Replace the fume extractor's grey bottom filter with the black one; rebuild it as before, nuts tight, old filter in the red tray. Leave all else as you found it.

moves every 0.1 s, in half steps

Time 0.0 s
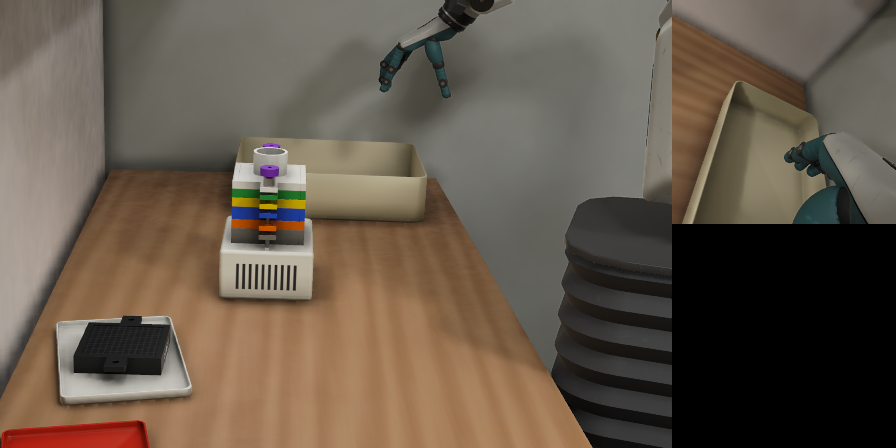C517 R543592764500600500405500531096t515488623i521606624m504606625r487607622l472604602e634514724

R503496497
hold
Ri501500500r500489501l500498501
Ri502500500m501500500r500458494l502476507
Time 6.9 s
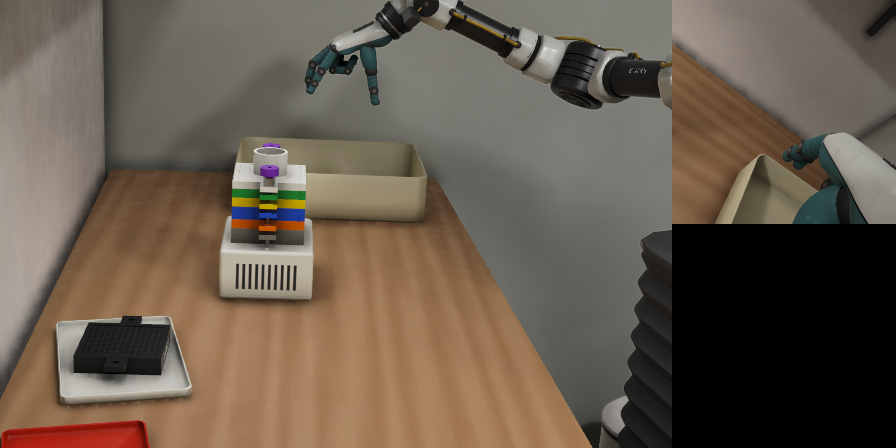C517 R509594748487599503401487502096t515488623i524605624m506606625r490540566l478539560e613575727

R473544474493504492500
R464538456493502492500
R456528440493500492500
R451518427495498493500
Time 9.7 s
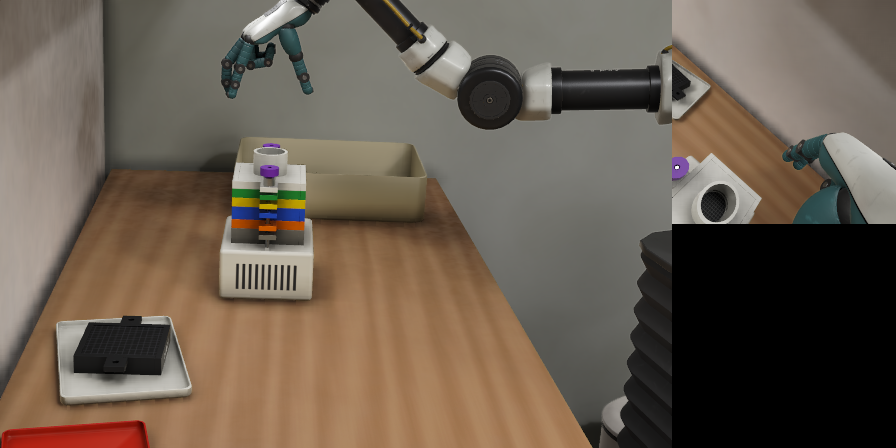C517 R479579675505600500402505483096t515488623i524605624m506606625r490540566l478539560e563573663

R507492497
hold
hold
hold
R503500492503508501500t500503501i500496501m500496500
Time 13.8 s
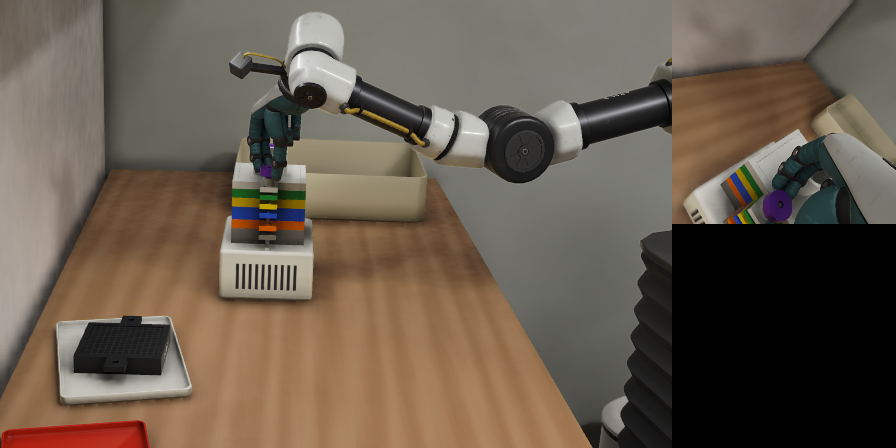C517 R482603649500600501455499589028t515525624i524569625m506567625r490540566l479539560e568585631

Rt500505500i500496500m500495500
R503496497t500504500i500496500
Rt500504500i500496500
Rt500508498i500497499m500497498r500500499l500500499
Rt501517495i499493498m500492497r500500497l500500497
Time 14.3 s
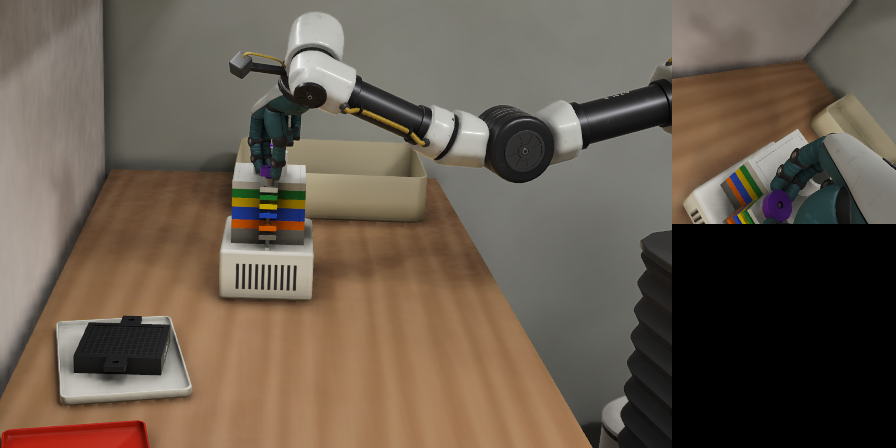C517 R482603649500600500455500589022t515528625i524565625m506565625r490540566l479539560e568585631

Rt502522492i498490497m499490495
Rr500500497
R502496499500496500500i498490497m500489496r500500497l501501497
R502494499500486500500t502517494i499491497m500491496
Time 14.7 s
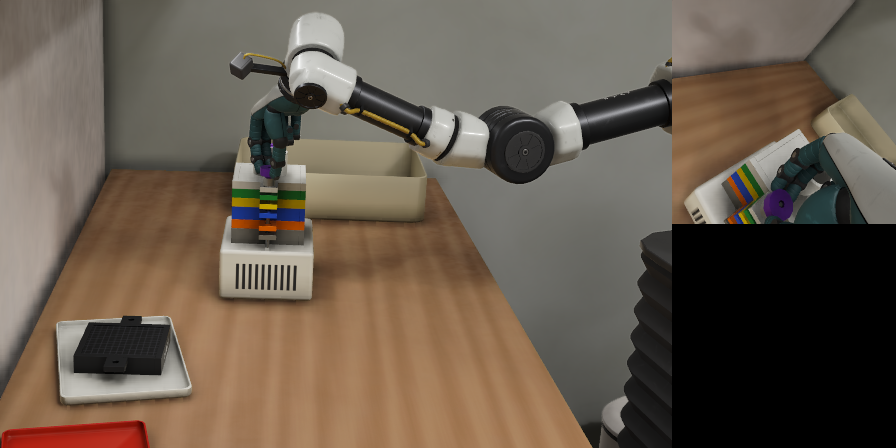C517 R482603649500600500454500589019t515531624i523565625m506564625r490540561l479540555e568585631

R504494499500474500500t502516495i499492498m500492497r500500497
R504496499500462500500t502519493i499491497m500491496r500501497l500500498
R502496499500452500500t501522492i499489497m500490496l500500498
R502496499500446500500t500524491i498488496m500488495r500501497l500500498
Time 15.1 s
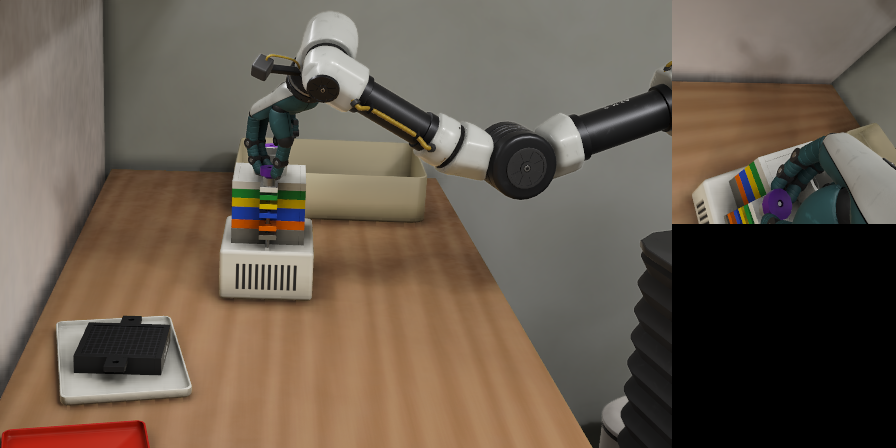C517 R482603649500600500432500573018t519531624i523565625m505563624r490541558l479540553e569592633

R501494497498442501500t498524491m500489496l500501498
R501494497500440500500t495524491r500501498
R501494497501444502500m501491496
R502496495501454502500
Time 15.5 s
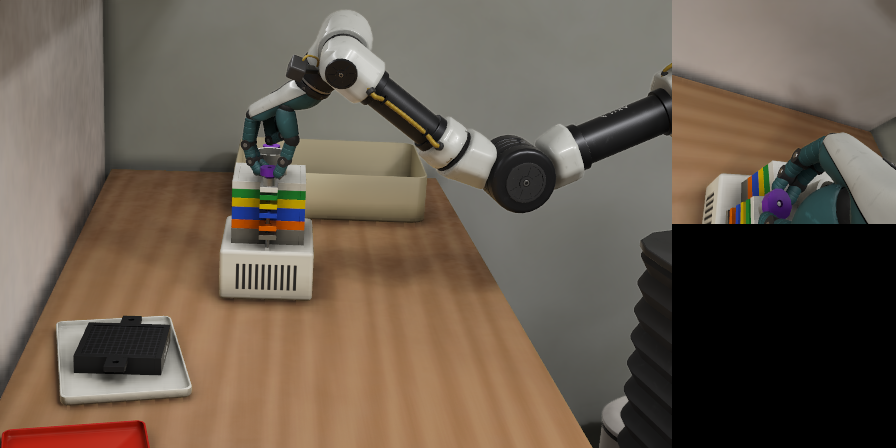C517 R482603649500600501410500543018t521531624i522565625m506562624r490542556l478541551e571598638

R502494495498468501500t492524490i500488496r499502499l500501499
hold
hold
hold
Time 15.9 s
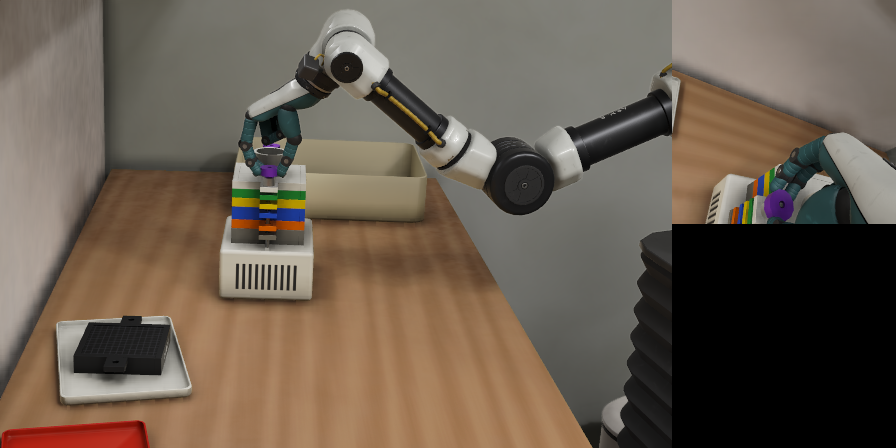C517 R482603649500600500406500534018t512531623i524564624m506565625r490543556l478542550e571599640

Rt502523492i498490497m499487495
hold
hold
R503494501
Rt504523492
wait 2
R503494501500490500500t504522492i498491497m500488495
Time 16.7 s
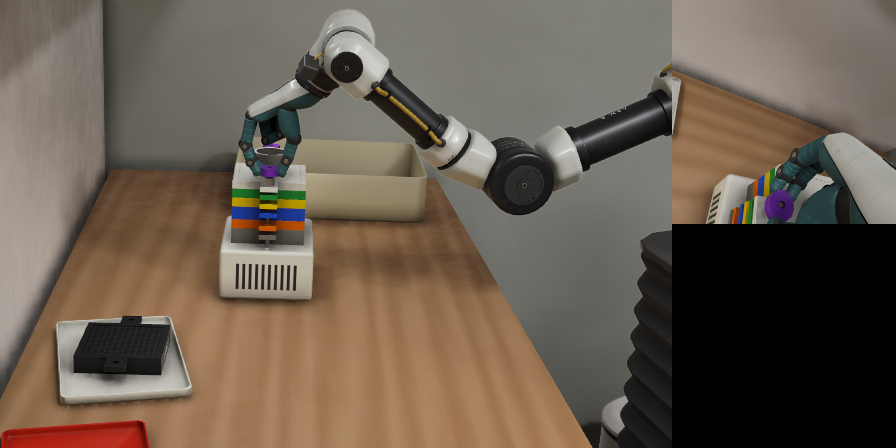C517 R482603649500600500406500534018t512531624i524564625m505564625r490543556l478542550e571599640

R503494501502476499500t504521493m500489496
R503494501500454500500t504520493i498492497
R503494501500432500500t503519493m501490496
R503494501500414500500
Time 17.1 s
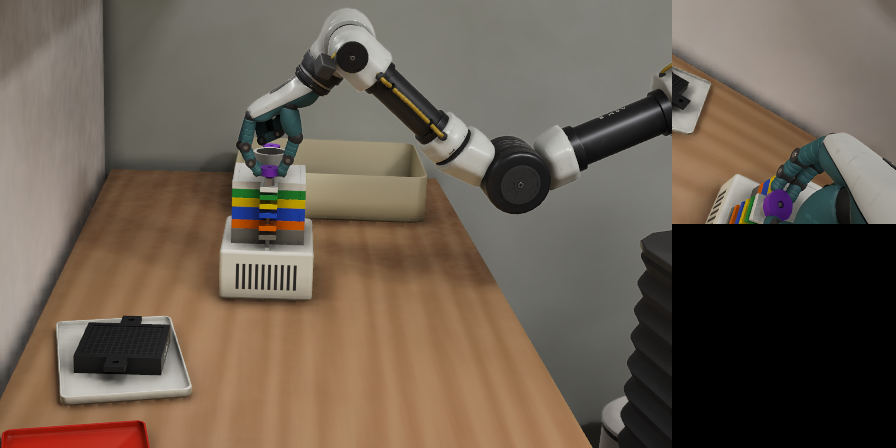C517 R482603649501600500400501506019t516530624i523565625m505564625r490543556l478542550e571600646

R502494499500404500500t499518494m500491497
R504494499498400501500
R504494499498402501500
R504494499498406501500
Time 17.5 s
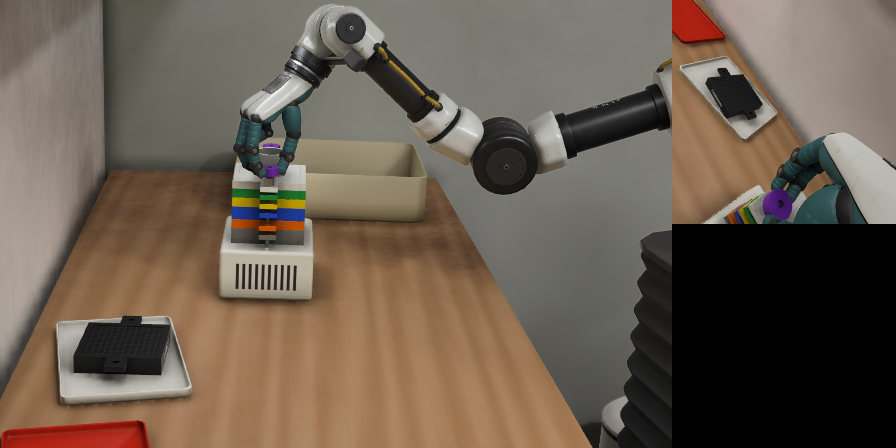C517 R482603649500600500413501451019t517530624i523565624m505564625r490543556l478542550e568594656

R504494499498410501500t498516495i499492498m500492497
R504494499498422501500t499507498i500497499m500497499
R502494499500440500500t500499500i500501500m500501500
R504494499500456500500t500498500i500503500m500503500
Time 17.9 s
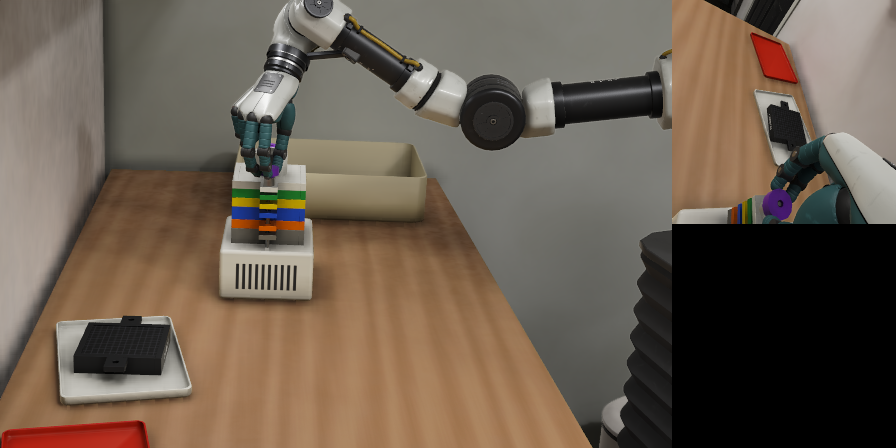C517 R482603649500600500453500412020t517530624i524565625m505564625r490543556l478542550e564577659

R506494498500482500500t499496500i500504500m500504500
R506496498501508502500t499496500i500503500m500504500
R506498498501534502500i500501500
R506498498500550500500t499497500m500502500r500498504l500498503
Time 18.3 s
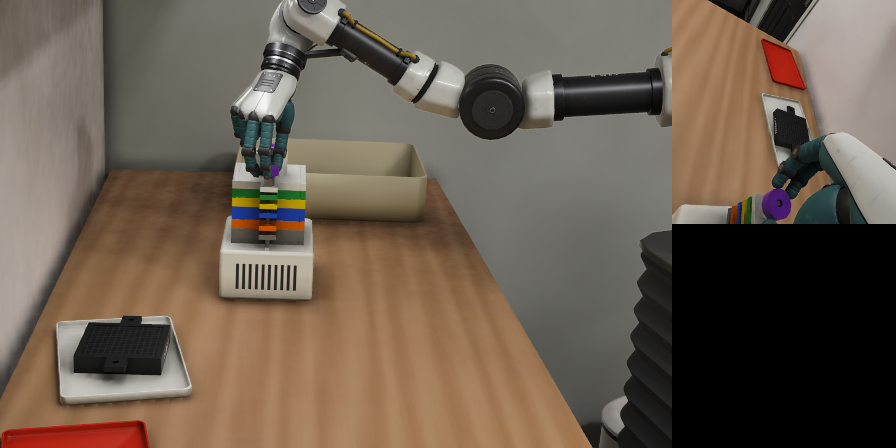C517 R482603649500600500456500410029t517525624i524570625m505569625r490543556l478542550e564578659

R506496498500560500500m501502500r500499503l500499503
R505496496500576500500t498498500i500501500r500498507l501498506
R505498496500598500500l501499503
R505498496500616500500r500500504l501498503
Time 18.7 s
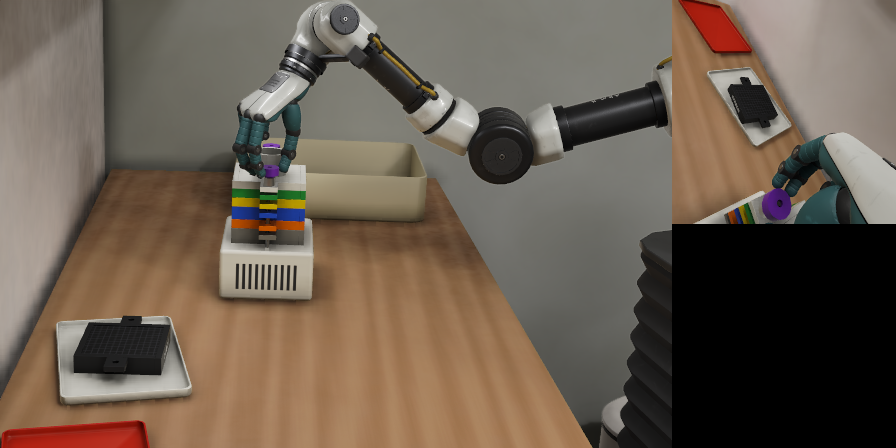C517 R482603649500600500417500444032t515523624i524570625m506571625r490541562l478540556e568594657

R502496495500622500500r500500502l501499503
R502496495500622500500r500500502
R501496497500620500500
R501496497502620499500r500500502l500500501
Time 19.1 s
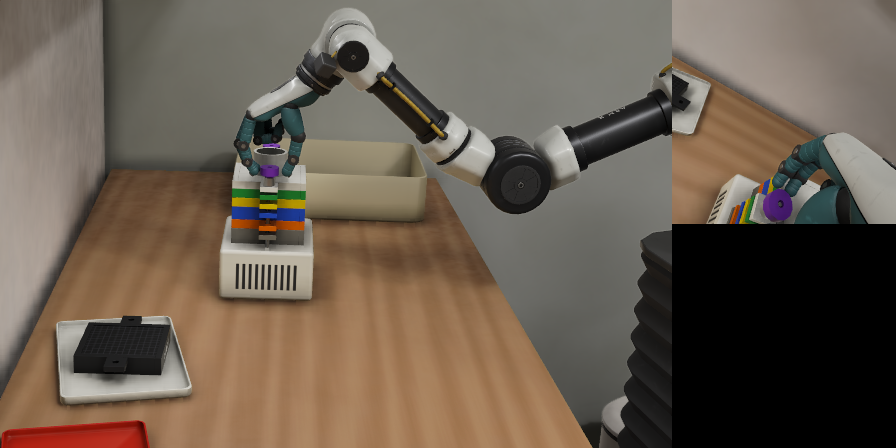C517 R482603649500600499403501523033t515523624i524570625m506571625r490541565l479539559e571599643

R501496497502622499500m500499500r500499502
R503496497502612499500t500504500i500497500m500495500r500499501
R503494497503592501500
R504494499502554499500m500495500
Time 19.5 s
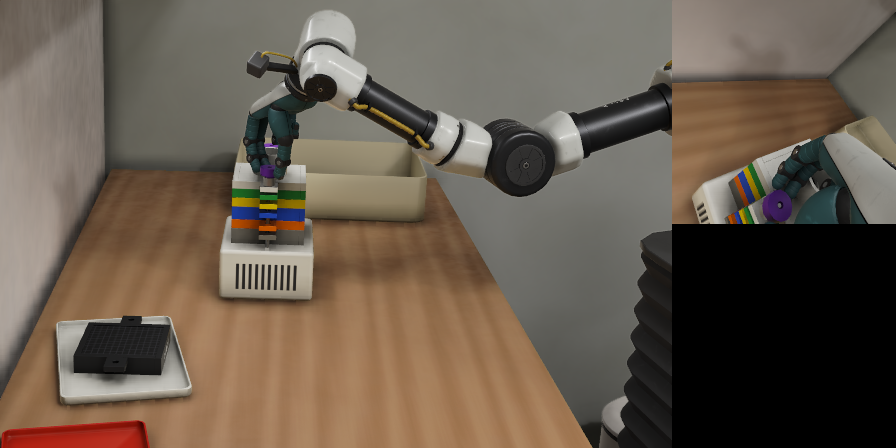C517 R482603649500600499445500583027t515526624i524568625m506567625r490540566l478539559e569589632

R504496499502512499500t500503500i500497500m500495500
R504496499502468499500t500503500
R504496499500430500500t500498501i500497501m501500500
R504496500500402500500i500497501m500501500
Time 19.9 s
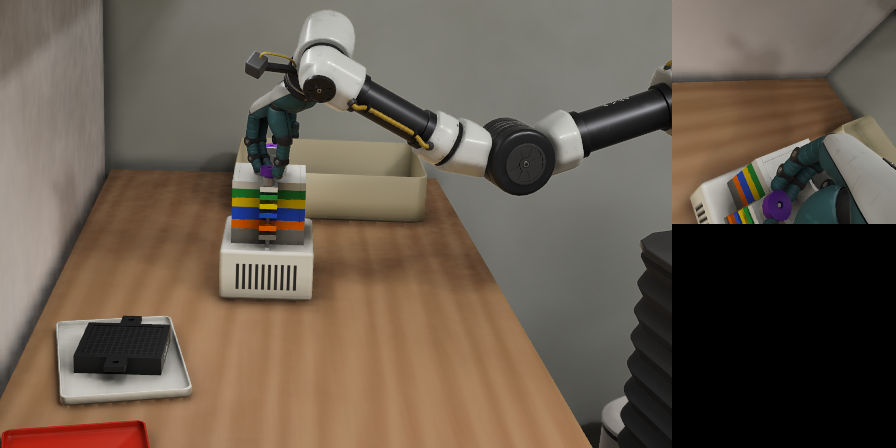C517 R482603649500600500434500575023t516527624i524566625m506564626r490540566l478539559e569592633

R502498499500386500500t500503499i500499500m500497499
R501498497500380500500t501513497i499496498m499493498r500500498l501501499
R503496497500376500500t501521494i498492497m499490496r500500497l501501497
R503496497500376500500t501514496i499494498m500493497
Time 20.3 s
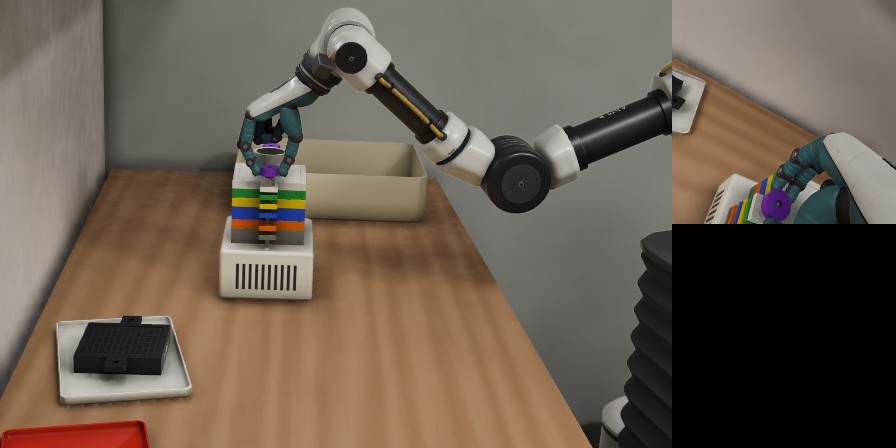C517 R482603649501600500400501505020t516529624i523565625m506563625r490540564l479539558e571599646

R503496497500378500500t500514496i499493498m500492497r500500497l501500497
R503494497498382501500t500515496i499492498m500491497r500500497
R503496497498392501500t500518495i499491498m500490497l500500498
R505496496498402501500t500513496i499494498m500493497
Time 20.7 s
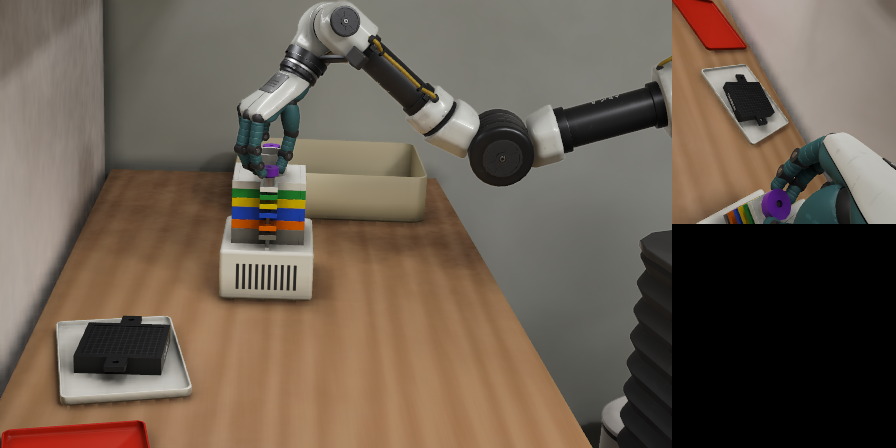C517 R482603649500600501426501432020t516529624i524565625m505563625r490540561l479539555e567591658

R506496498498426501500t500504499i500498499m500498499r500500501l500500501
R506496498500446500500t501499500i500502500m500502500
R504496499500458500500t501497500i500504500m500504500
R506496498t500495500i500504500m500504500
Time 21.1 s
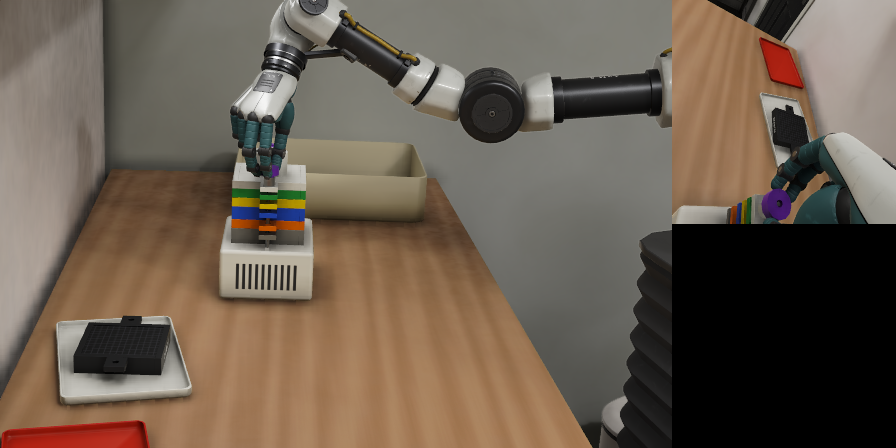C517 R482603649500600500458500409023t516528624i524567625m505564625r490540562l479539556e563575658

R506496498500500500500
R506498498500526500500i500501500m500504500r500500501l500500501
R504496499500546500500m501503500r500500502l500500502
R506496498500558500500
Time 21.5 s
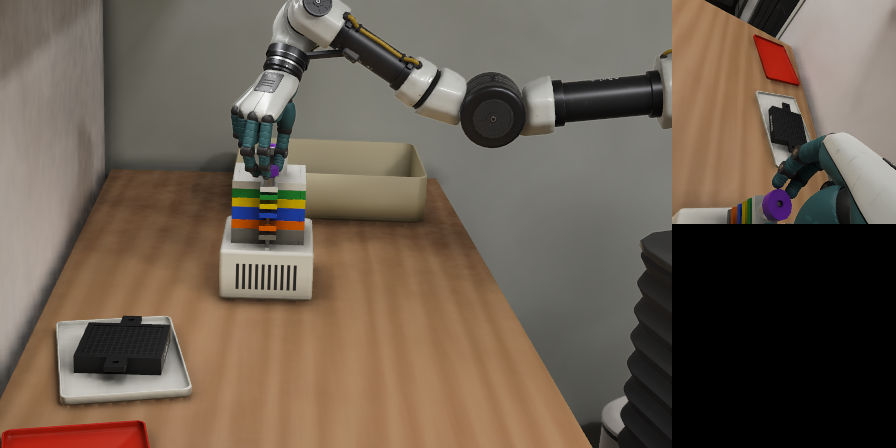C517 R482603649500600500451500413031t516524624i524570625m505570625r490540563l478539557e564581659

R506496498500570500500t499499500i500501500r500500502l500500502
R505498496500592500500r500500502
R503496497500610500500l500500502
R502496495500620500500
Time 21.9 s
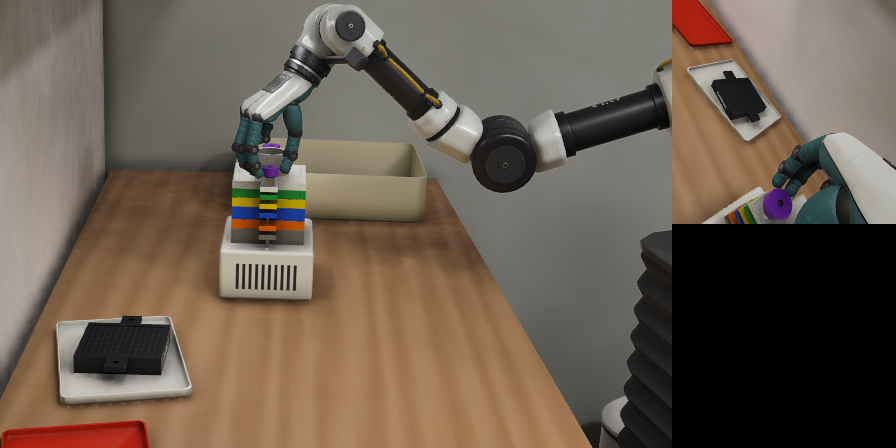C517 R482603649500600500410500456033t515523624i524571625m506570625r490540565l478539559e569596655

R503496497500622500500l501500501
R503498497500624500500
R501496497502624499500
R501496497502624499500
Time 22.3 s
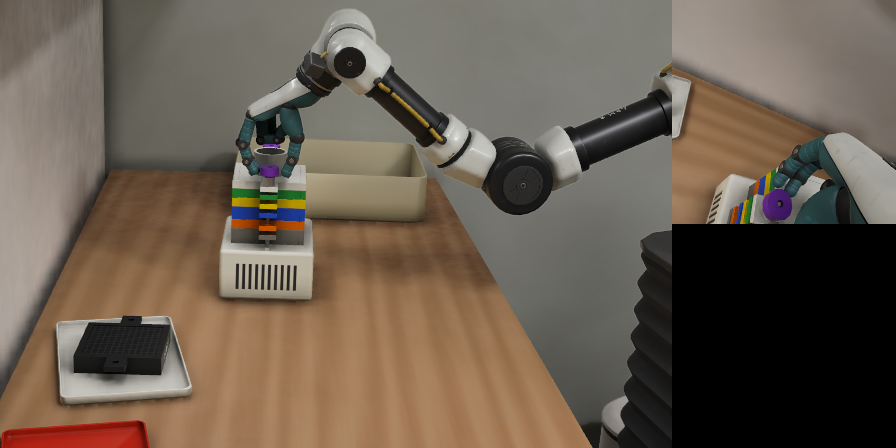C517 R482603649500600499407501537033t515523624i524571625m506570625r490540566l479539560e571599640

R501494497504614499500t500505500i500496500m500495500
R503494497504598499500
R503494497502568499500i500496500m500495500
R504496499501526502500t500504500i500496500m500496500
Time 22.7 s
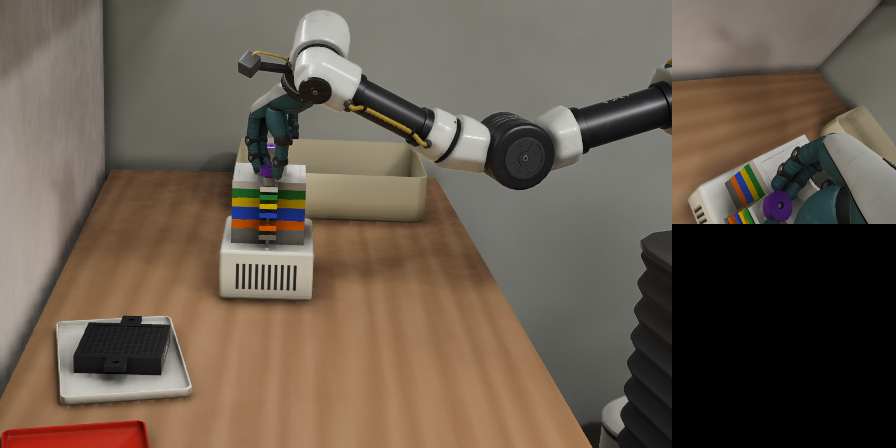C517 R482603649500600500450500586025t515527624i524567625m506566625r490540566l479539560e568587632

R504496500500482500500t500504500i500496500
R504496500502440499500t501501500i500501500m500499500
R504496499500408500500t501507498i499498499m500496498r500500499l500500499
R502498499500390500500t501514496i499494498m500493497r500500497l500500497
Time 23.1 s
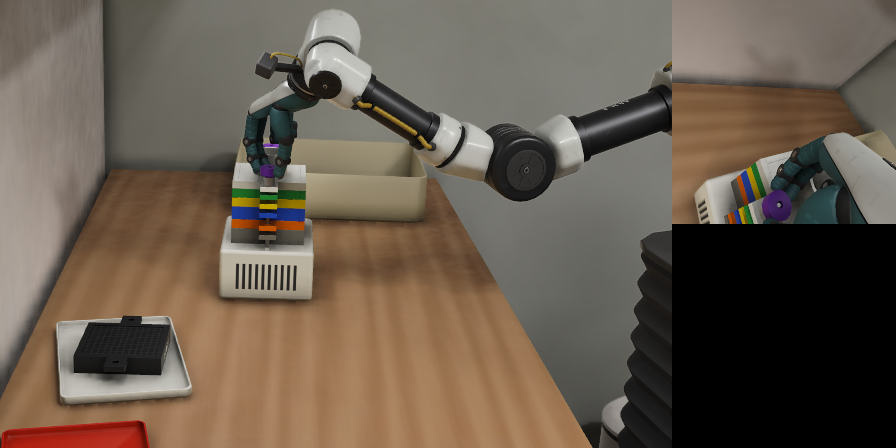C517 R482603649500600500425500566022t516528624i524566625m506564625r490540566l479539559e570594635

R502496499500382500500t500519493i499491497m500491496
R502496499500378500500t500519494i499491498r500500497
R502496499500378500500r500500497l501501498
R502494499500376500500i499491498l501501498
